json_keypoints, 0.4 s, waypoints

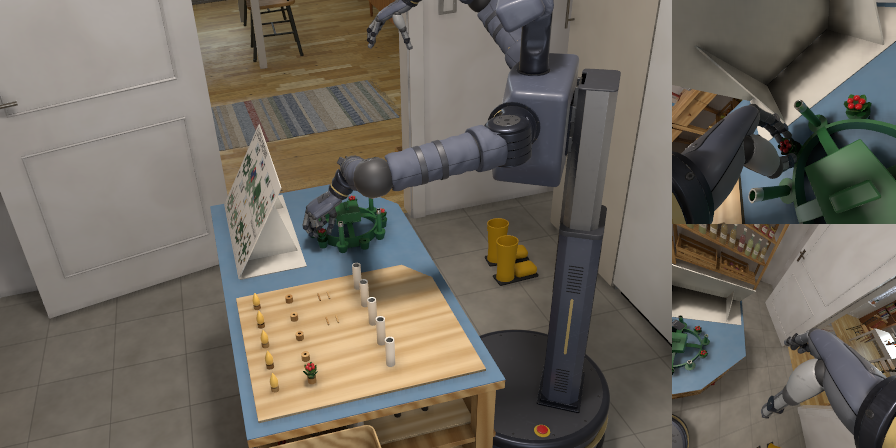R 480 -167 481, 0 0 -100, 100 0 0, 96, tips 15 -12 123, 21 106 124, 4 106 125, -13 107 122, -28 104 102. L 584 209 53, 0 0 -100, -87 -50 0, 23, tips 15 -27 124, 23 -65 125, 6 -65 125, -10 -43 56, -22 -42 51. Base. Camera -154 1746 1161, 35 -77 -54, -93 -36 -8
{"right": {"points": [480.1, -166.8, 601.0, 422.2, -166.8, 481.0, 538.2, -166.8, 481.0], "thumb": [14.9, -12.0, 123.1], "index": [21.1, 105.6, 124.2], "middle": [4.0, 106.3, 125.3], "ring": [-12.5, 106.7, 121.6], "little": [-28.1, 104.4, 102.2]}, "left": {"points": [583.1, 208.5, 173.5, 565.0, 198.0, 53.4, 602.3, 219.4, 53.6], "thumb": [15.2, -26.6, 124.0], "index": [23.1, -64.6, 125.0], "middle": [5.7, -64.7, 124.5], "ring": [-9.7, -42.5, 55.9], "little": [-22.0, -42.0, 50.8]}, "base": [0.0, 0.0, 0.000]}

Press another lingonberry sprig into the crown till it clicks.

{"right": {"points": [481.2, -166.7, 600.5, 423.2, -166.6, 480.5, 539.2, -166.6, 480.5]}, "left": {"points": [583.5, 208.8, 158.3, 571.4, 202.1, 38.2, 596.0, 216.1, 38.3], "thumb": [17.3, -53.6, 114.1], "index": [21.3, -50.9, 120.4], "middle": [5.5, -51.2, 119.0], "ring": [-9.9, -42.4, 56.0], "little": [-21.3, -41.2, 51.4]}, "base": [-0.2, 0.0, 0.000]}
